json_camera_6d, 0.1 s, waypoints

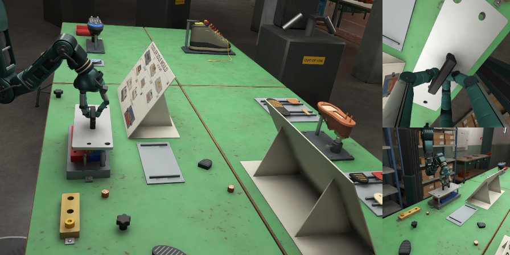R -350 -49 1324, -11 89 44, -97 1 -25, 8, tips 0 -25 152, 5 3 152, -5 3 150. Base. Camera 746, 11 -89 -44
{"arm": {"position": [-0.350, -0.049, 1.324], "rotation": [0.231, 0.453, -0.861, -0.967, 0.010, -0.255], "gripper": 0.008, "thumb": [0.000, -0.025, 0.152], "index": [0.005, 0.003, 0.152], "middle": [-0.005, 0.003, 0.150]}, "base": [0.000, 0.000, 0.000]}

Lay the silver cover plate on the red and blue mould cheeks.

{"arm": {"position": [-0.372, -0.049, 1.330], "rotation": [0.246, 0.458, -0.854, -0.962, 0.011, -0.271], "gripper": 0.030, "thumb": [0.000, 0.006, 0.135], "index": [-0.029, -0.017, 0.118], "middle": [0.027, -0.016, 0.119]}, "base": [0.000, 0.000, -0.001]}
